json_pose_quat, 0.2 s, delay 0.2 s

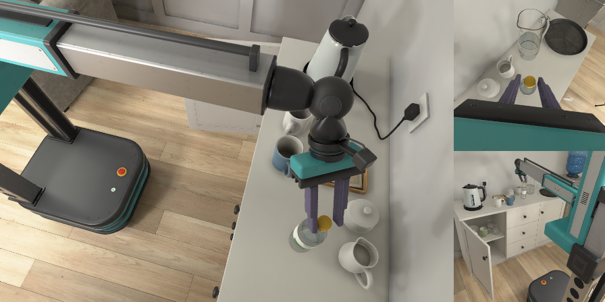R 1011 -179 1015, 29 -50 -82, -87 -49 0, 47. Camera 840 -374 1612, -10 45 -89, 97 26 2
{"arm": {"position": [1.011, -0.179, 1.015], "rotation": [0.152, 0.824, -0.479, 0.261], "gripper": 0.047}}

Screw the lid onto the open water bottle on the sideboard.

{"arm": {"position": [1.010, -0.180, 1.023], "rotation": [0.116, 0.881, -0.362, 0.280]}}
